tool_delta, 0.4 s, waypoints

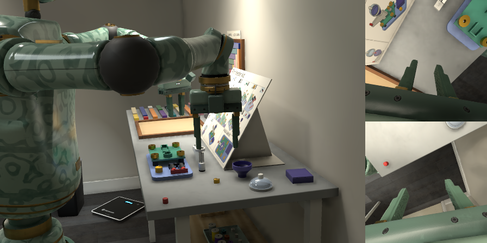R 64 250 859, 0 100 0, 100 0 -5, 71. L -38 284 1387, 1 100 0, -85 1 -52, 34. Base. Camera 414, -1 22 97, 100 5 0

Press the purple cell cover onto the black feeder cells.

R500500500 L500499500499500502500 B542536525
